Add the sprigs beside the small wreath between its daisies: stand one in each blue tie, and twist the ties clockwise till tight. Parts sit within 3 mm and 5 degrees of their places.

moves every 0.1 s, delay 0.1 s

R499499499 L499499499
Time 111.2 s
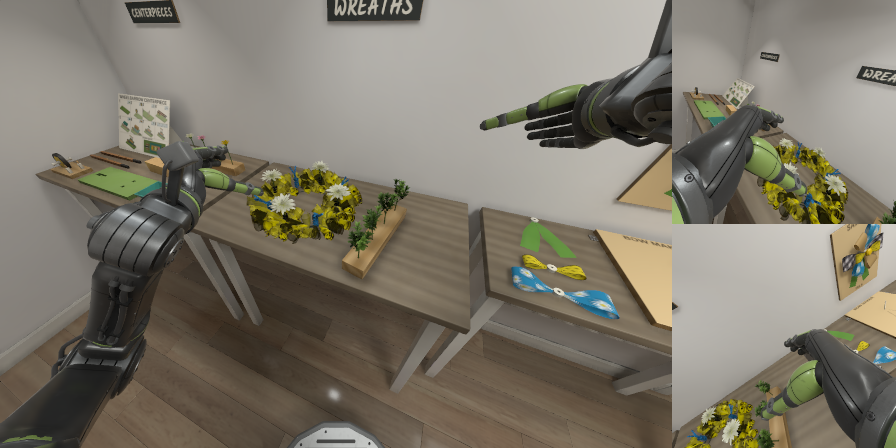C541 R569530350460549577590506543096t515488623i521606624m504606625r487607622l472604602e623542269 L450552350547542578569538438096t515512623i521394624m504394625r487393622l472396602e402604283

hold
R497500499500499501500
R494502499499498503500
R492504499498496505500
R488506499497495507500
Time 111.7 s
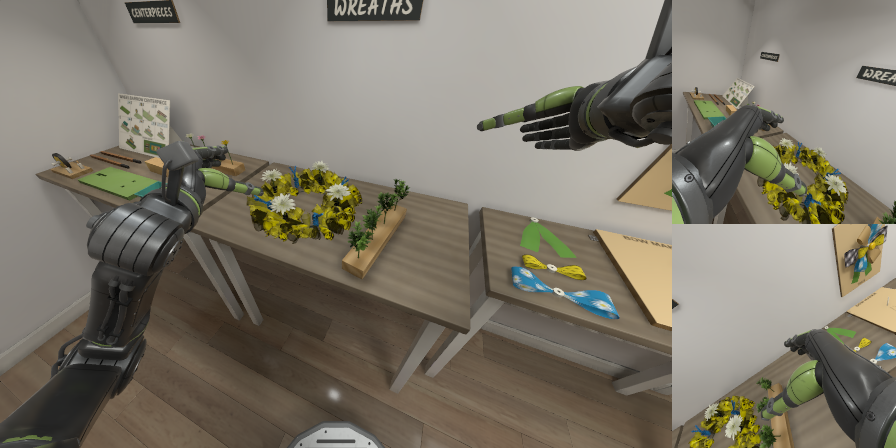C541 R567530350456548576589510545096t515488623i521606624m504606625r487607622l472604602e623543269 L450552350547542578569538438096t515512623i521394624m504394625r487393622l472396602e402604283

R485507499496494510500
R482507499495492512500
R479508497494491514500
R476508495493491517500
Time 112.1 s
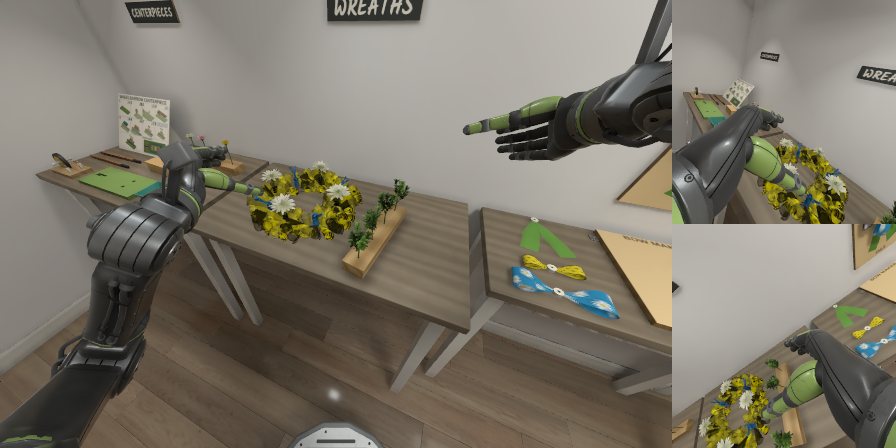C541 R560534349441545567581527553096t515488623i521606624m504606625r487607622l472604602e623544270 L450552350547542578569538438096t515512623i521394624m504394625r487393622l472396602e402604283

R474506494492490520500
R473504492491490522500
R471502490489490525500
R470498489488490528500
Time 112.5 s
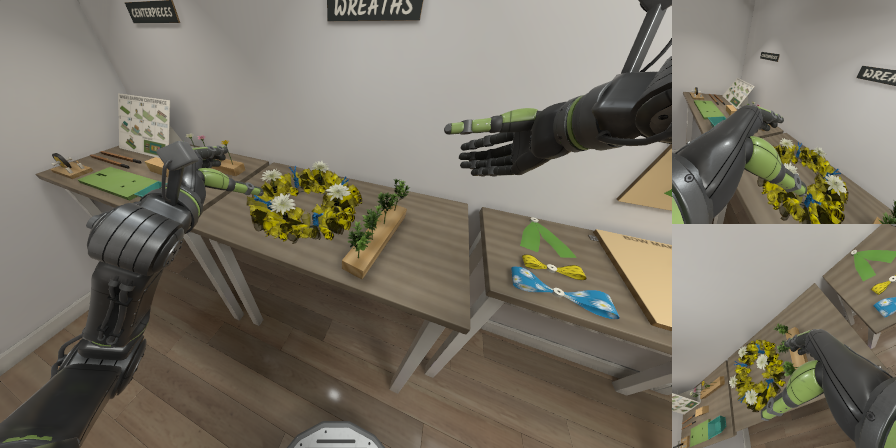C541 R547536346420531552559557557096t515488623i521606624m504606625r487607622l472604602e623547270 L450552350547542578569538438096t515512623i521394624m504394625r487393622l472396602e402604283

R471492487487490531500
R474486486486491533500e502505496
R477480486484492535500
R481475488483493537500
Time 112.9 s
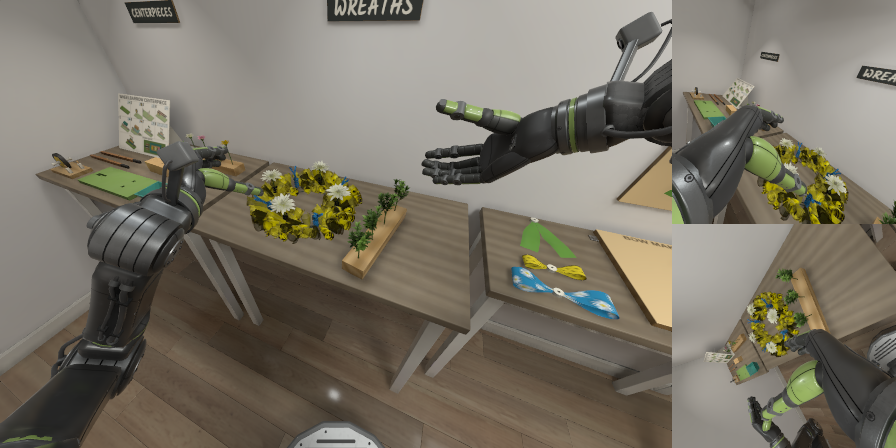C541 R535531340407497537516587547096t515488623i521606624m504606625r487607622l472604602e624550269 L450552350547542578569537438096t515512623i521394624m504394625r487393622l472396602e402604283

R487470490481494539500
R495465494479495541500
R503462498477496542500
R511461503476497542500e502506497
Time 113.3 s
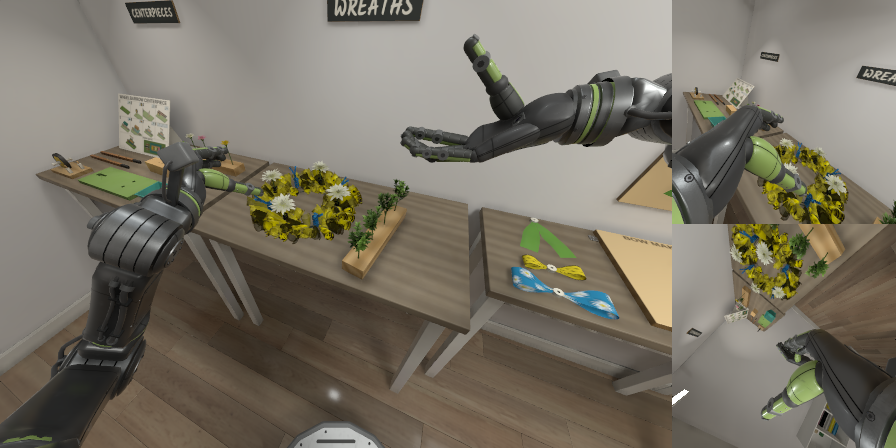C541 R531516338420455538458589517096t515488623i521606624m504606625r487607622l472604602e624554268 L450552350547542578569538438096t515512623i521394624m504394625r487393622l472396602e402604283

R520462509475498543500
R529465515473499544500
R537471521471500544500
R543479526470500544500e501508496
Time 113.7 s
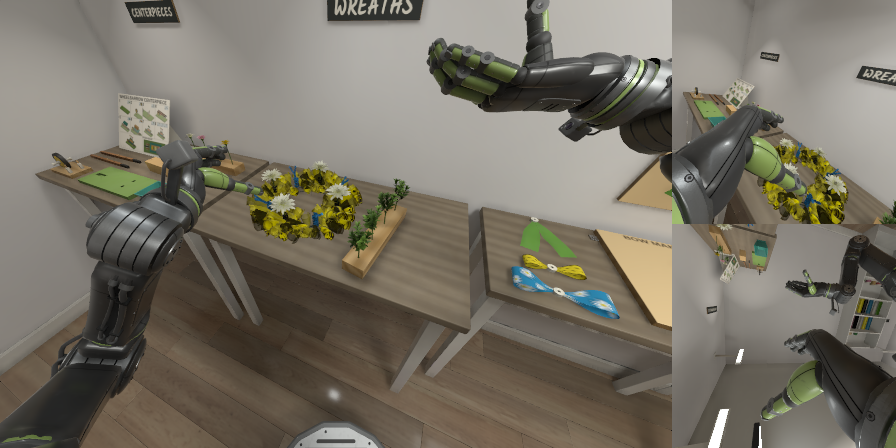C541 R543499344458433562411544487096t515488623i521606624m504606625r487607622l472604602e625557267 L450551350547542578569538438096t515512623i521394624m504394625r487393622l472396602e402603284

R547488529470501544500e502507494
R550498531469502544500e502508494
R550509532468502543500
R549519530469501541500
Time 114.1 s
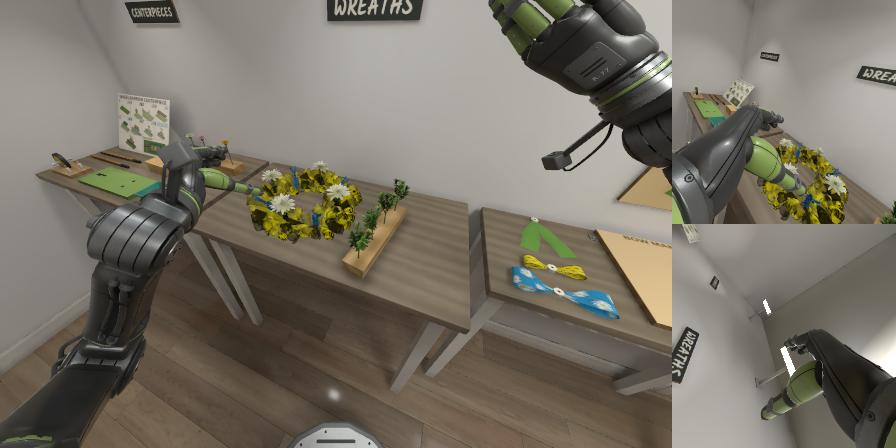C541 R567497359499457590405472485096t515488623i521606624m504606625r487607622l472604602e626560264 L450552350547542578569538438096t515512623i521394624m504394625r487393622l472396602e402603283

R546528528469502540500
R541536525468502539500e501507495
R536541520469502538500e500508497
R529547515469501536500e500507497
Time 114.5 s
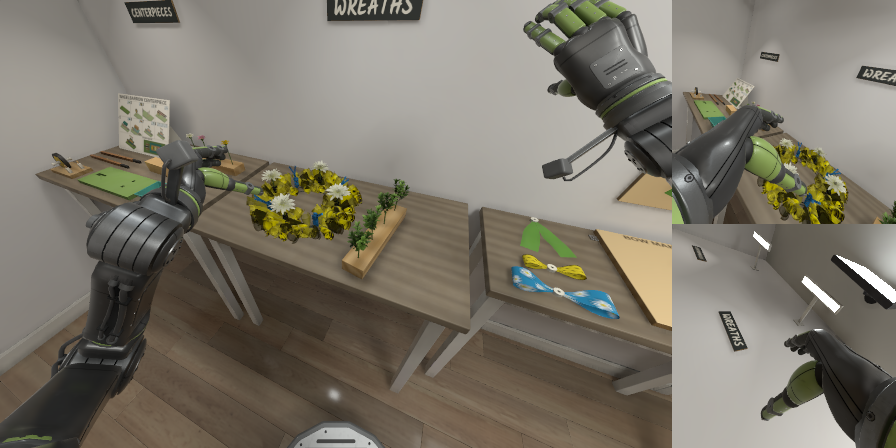C541 R587514372513509599439422515096t515488623i521606624m504606625r487607622l472604602e626563262 L450552350547542578569538438096t515512623i521394624m504394625r487393622l472396602e402604284

R524549510470502534500e500506497
R518549504471502532500e500505497
R513549500471502531500e501504495
R509548496472502529500e501504495
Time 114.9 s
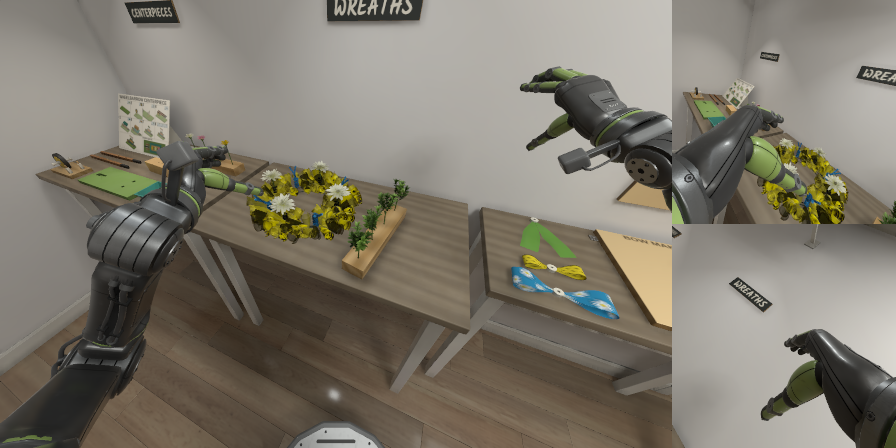C541 R597538375498556583484418555096t515488623i521606624m504606625r487607622l472604602e627566259 L450552350547542578569538438096t515512623i521394624m504394625r487393622l472396602e401604283

R506545491473502527500e501503495
R503542488473502525500e500503498
R499537486475502523500e500503498
R497533485477502520500e500503498
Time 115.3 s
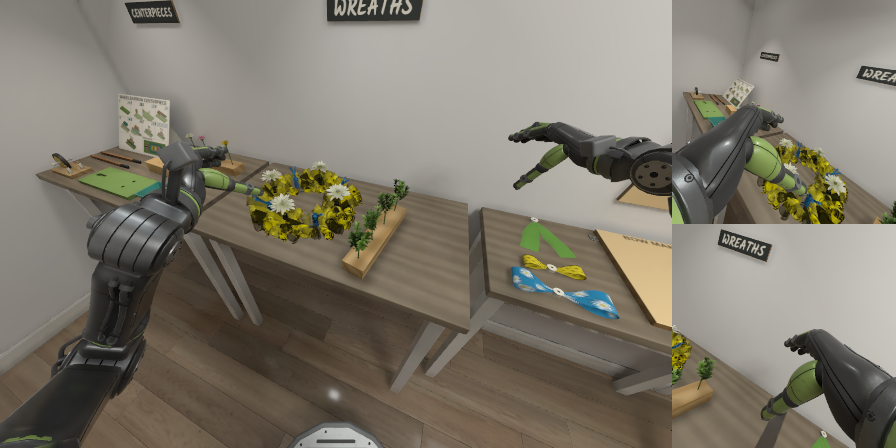C541 R598560370472579555515447584096t515488623i521606624m504606625r487607622l472604602e627567257 L450552350547542578569538438096t515512623i521394624m504394625r487393622l472396602e401604283

R496527483479502517500e500502499
R496522483481501515500e500502499
R496518485484501514500e500502499
R495514487487501511500
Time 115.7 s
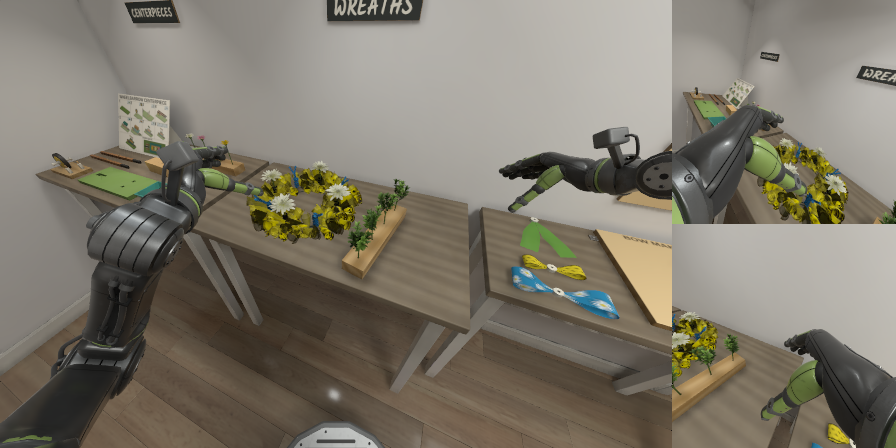C541 R596572362452582530527481594096t515488623i521606624m504606625r487607622l472604602e627568256 L450552350547542578569538438096t515512623i521394624m504394625r487393622l472396602e401604283

R495510488489500508500
R496506490492500506500
R497503493495500504500
hold
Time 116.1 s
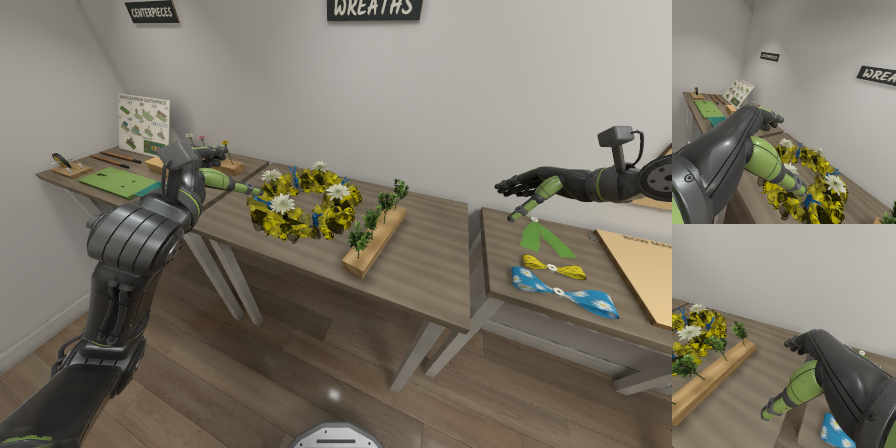C541 R594576358442579519529498596096t515488623i521606624m504606625r487607622l472604602e627568255 L450552350547542578569538438096t515512623i521394624m504394625r487393622l472396602e401604283

R499499498499500500500
R499499499
hold
hold
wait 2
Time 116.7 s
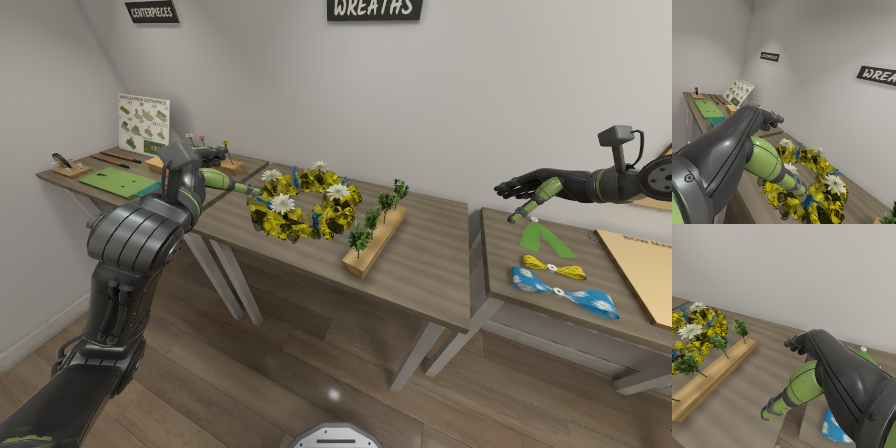C541 R594577357441579517529500596096t515488623i521606624m504606625r487607622l472604602e627568255 L450552350547542578569538438096t515512623i521394624m504394625r487393622l472396602e401604283

R498497498
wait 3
Rm500498500
Ri498500500m500481499r500489501l500498501
Ri496500500m500456485r500458494l502476507
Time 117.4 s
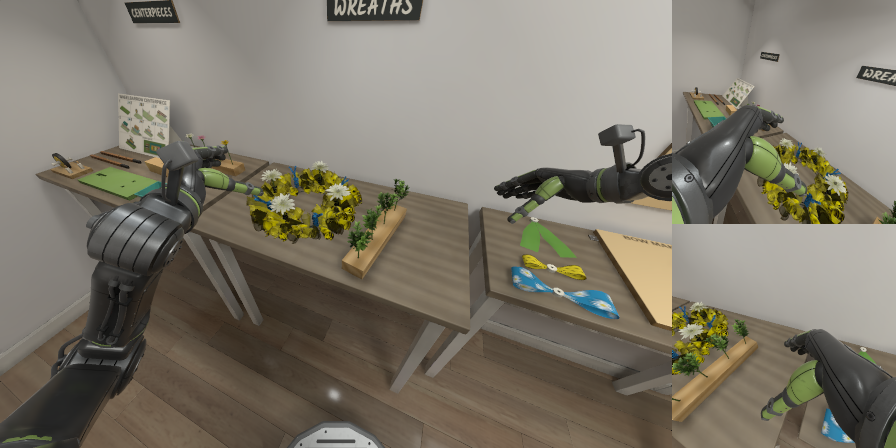C541 R594576357441579518529500596096t515488623i521606624m504606625r487607622l472604602e627568255 L450552350547542578569538438096t515512623i521394624m504394625r487393622l472396602e401604283

Ri495500500m502444462r502436467l506446496
Rm502458456r503448447l507438468
Ri498500500m502481468r502475456l504461454
Rl502488462
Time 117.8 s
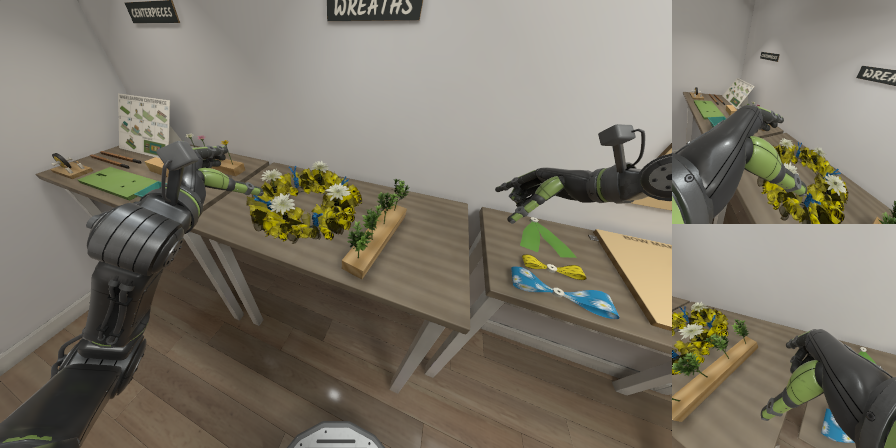C541 R594576357441579518529500596073t515488623i516605624m505548592r489543592l477551599e627568255 L450552350547542578569538438096t515512623i521394624m504394625r487393622l472396602e401604283

Rm500499493
Rm500500495r500501495l501501494
L500500499
Rl500500499 L503501500499502502500
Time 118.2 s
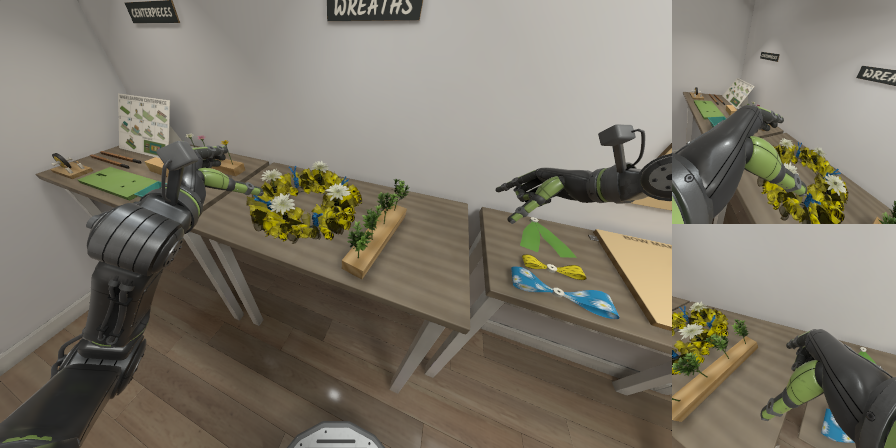C541 R594576357441579518529500596072t515488623i516605624m506543576r490539570l479539561e627568255 L450552350547542578569538438096t515512623i521394624m504394625r487393622l472396602e401604283

L507503502498506505500e492492501
L512506504496510508500e486487500
L515510505494513510500e483483500
L516514505492515511500e480479500
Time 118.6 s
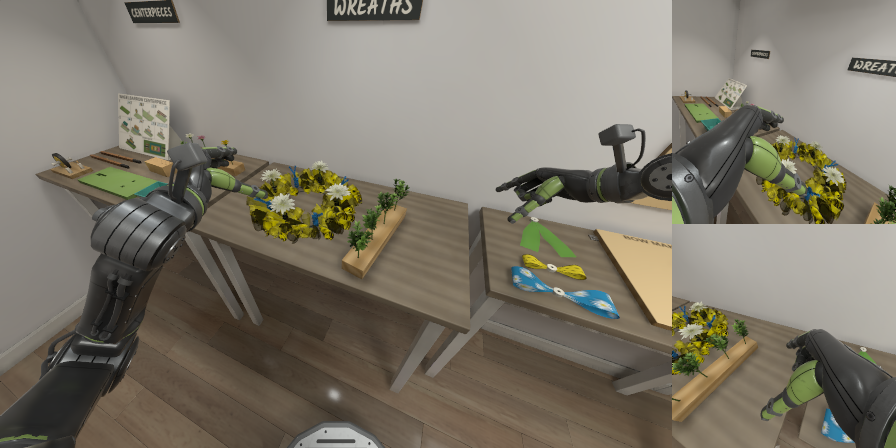C541 R594576357441579518529500596072t515488623i516606624m506544574r490540567l479539560e627568255 L454554352550548572560540431096t515512623i521394624m504394625r487393622l472396602e398601284

L514518503490516511500e478476499
L510520501489517511500e476473496
L505520500488517509500e475469493
L499519498486516506500e474468490
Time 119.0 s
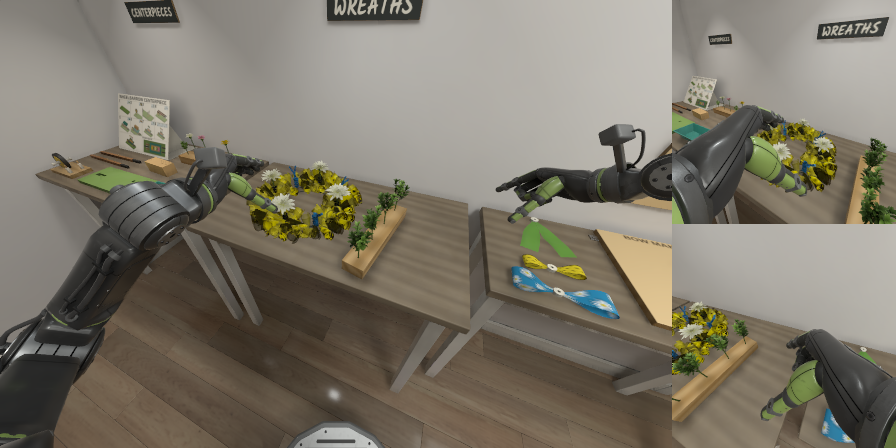C541 R594576357441579518529500596072t515488623i516606624m506544574r490540566l479539560e627568255 L461562353555566551535537414096t515512623i521394624m504394625r487393622l472396602e389590283

L493516496486513503500e476469488
L488512495486511500500e477470485
L484507495487509498500e479473483
L482502496489506495500e481474482
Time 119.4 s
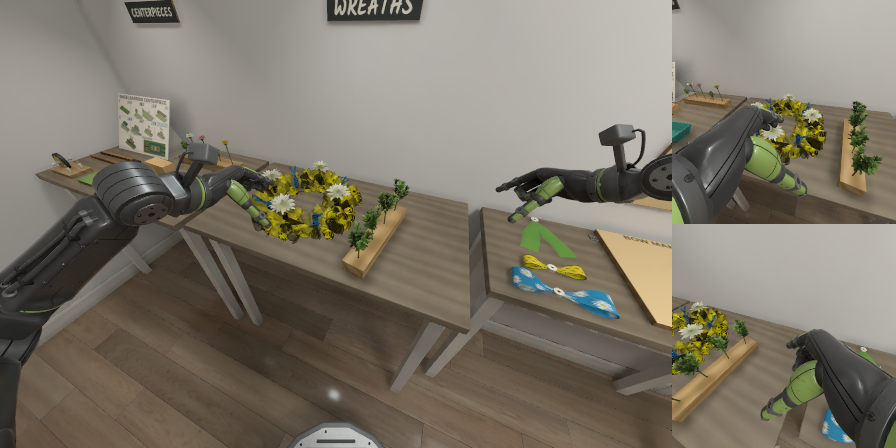C541 R594576357441579518529500596072t515488623i516606624m506544574r490540566l479539560e628568255 L459571351559577523514519403096t515512623i521394624m504394625r487393622l472396602e379577278

L481498496491503493500e484478482
L482495497493501493500e488484484
L485494498495500494500e492489488
L488494499497500495500e493491489
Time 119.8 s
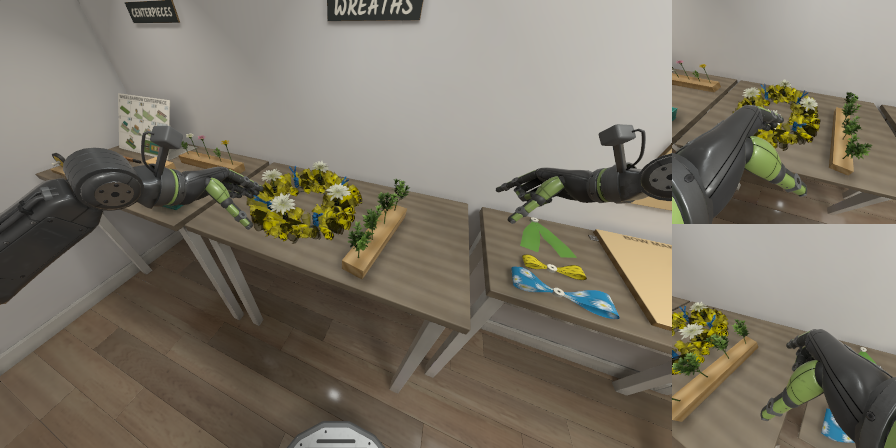C541 R594576357441579518529500596072t515488623i516606624m506544574r490540566l479539560e628568255 L452571349567574509509504400096t515512623i521394624m504394625r487393622l472396602e372568270

L493496499498500496500
hold
L499499499
hold
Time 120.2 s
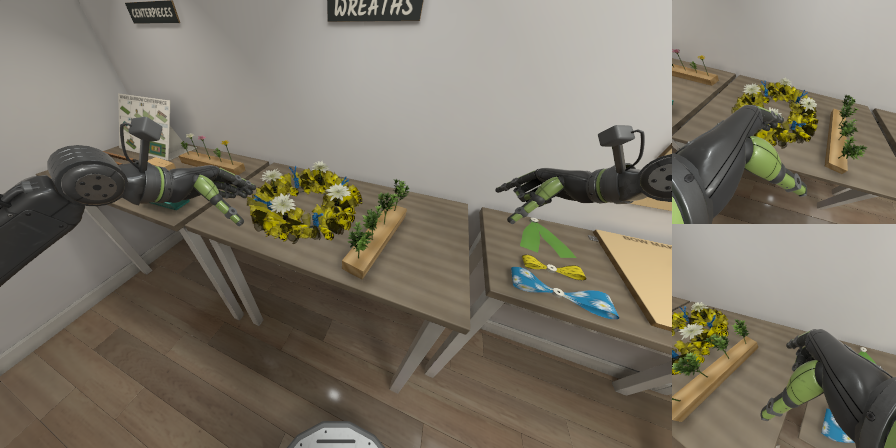C541 R594576357441579518529500596072t515488623i516606624m506544574r490540566l479539560e628568255 L449569349571571506509500400096t515512623i521394624m504394625r487393622l472396602e370565267

hold
hold
hold
L499499498
L499498497
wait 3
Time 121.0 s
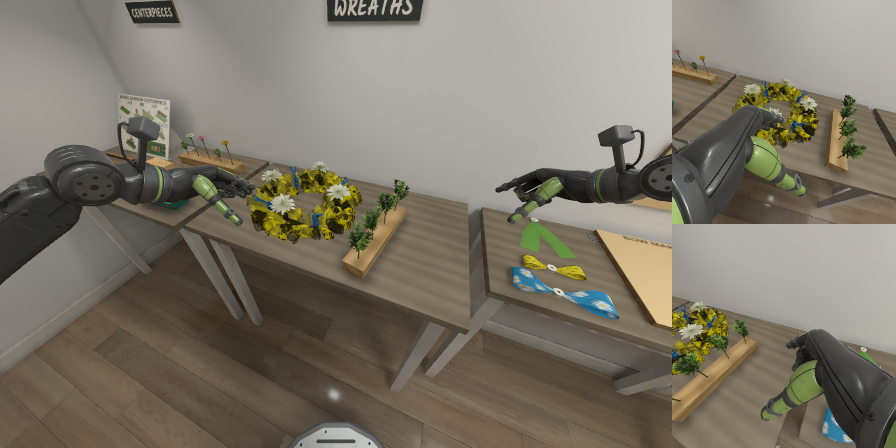C541 R594576357441579518529500596072t515488623i516606624m506544574r490540566l479539560e628568255 L448569349570571506509500400096t515512623i521394624m504394625r487393622l472396602e370565267

hold
Li499500500m500513500r500505501
Li496500500m500539491r500528499l501515506
Li495500500m501557468r501560478l505546502
Li495500500m502547453r502559452l507563478
Lm502524459r504535447l506548454
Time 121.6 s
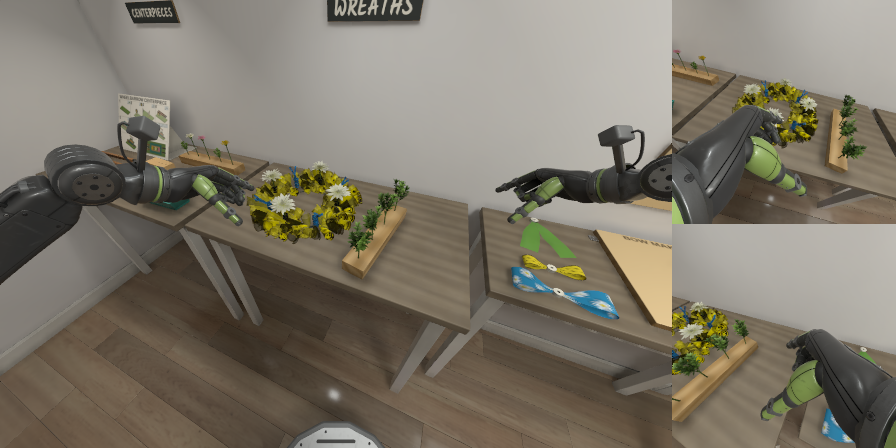C541 R594576357441579518529500596072t515488623i516606624m506544574r490540566l479539560e628568255 L448569349570571506509500400078t515512623i517395624m505444606r486440612l474427609e370565267

Ll503520458
Ll501502479
Lr500500498l500499493
Lr500500499l500499497
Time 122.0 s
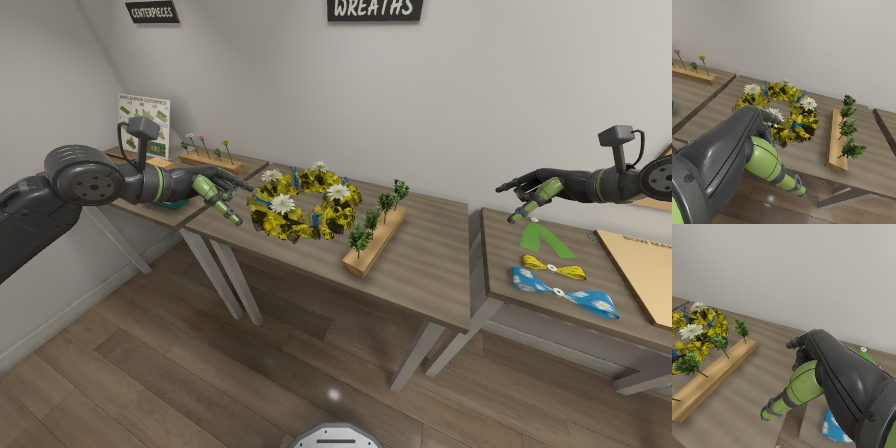C541 R594576357441579518529500596072t515488623i516606624m506544574r490540566l479539560e628568255 L448569349570571506509500400071t515512623i515395624m506457575r490460567l478462562e370565267

Ll500499497
hold
Ll501500499
B501502499
B504508496
B509515491
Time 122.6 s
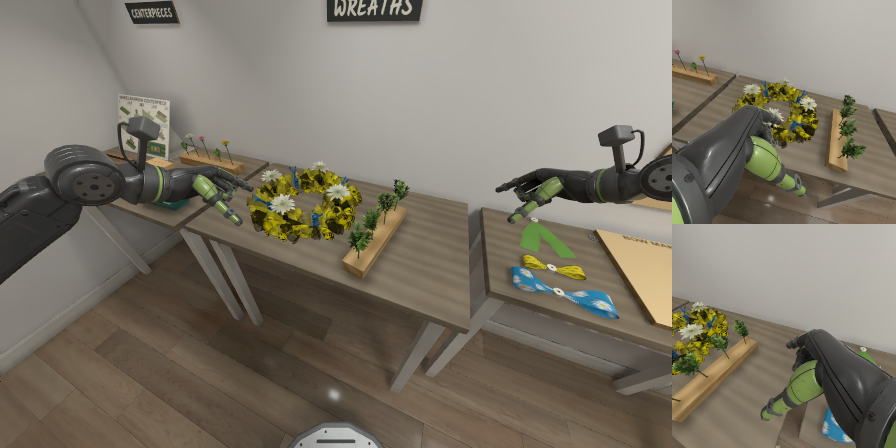C541 R594576357441579518529500596072t515488623i516606624m506544574r490540566l479539560e627568255 L448569349570571506509500400071t515512623i515395624m506457575r490460566l479461559e370565267

R496498500500500500500 B514522487
B518529484
B521536480
B524541477
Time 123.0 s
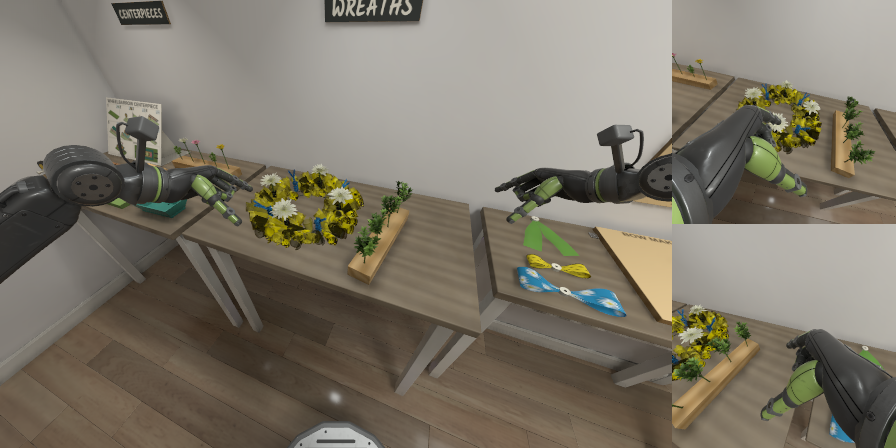C541 R593576357441579518529500596072t515488623i516606624m506544574r490540566l479539560e629568256 L448569349570571507509500400071t515512623i515395624m506457575r490460566l479461559e371565265

B527545474
B530549471
B532553469
B534556468
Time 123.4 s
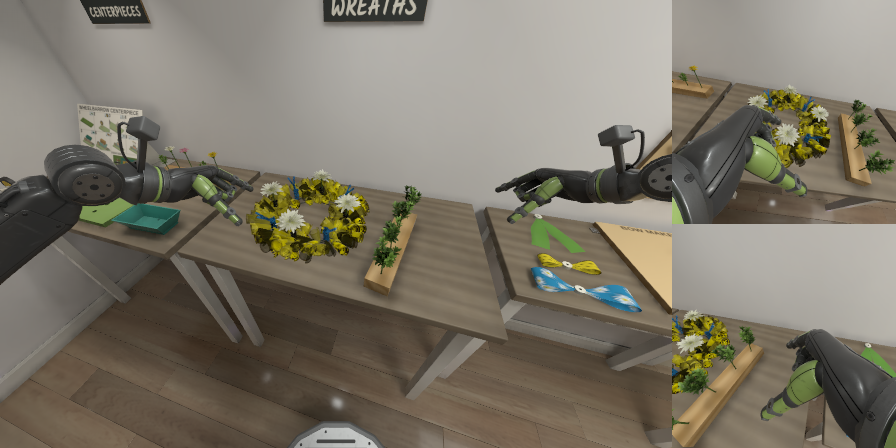C541 R594576357441579518529500596072t515488623i516606624m506544574r490540566l479539560e630568256 L448569349570571507509500400071t515512623i515395624m506457575r490460566l479461559e372565264

B536558467
B536559466
B536560466
B536559466
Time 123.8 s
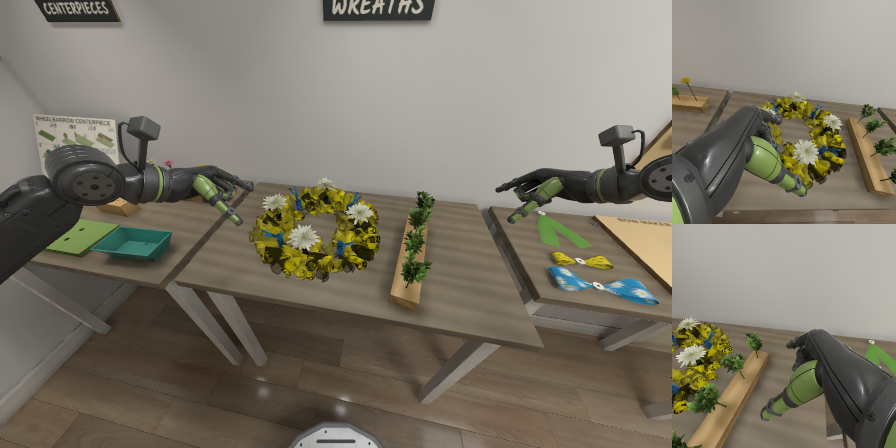C541 R594576357441579518529500596072t515488623i516606624m506544574r490540566l479539560e631568255 L449569349571571506509500400071t515512623i515395624m506457575r490460566l479461559e373565264

B536558467
B534555468
B532552470
B529548472
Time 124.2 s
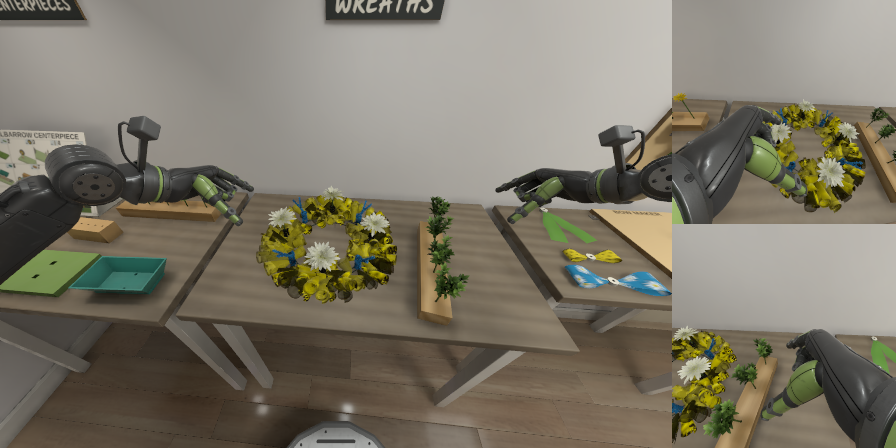C541 R594576357441579518529500596072t515488623i516606624m506544574r490540566l479539560e631568255 L449569349571571506509500400071t515512623i515395624m506457575r490460566l479461559e373565264

B526544475
B523539478
B520533481
B516527484
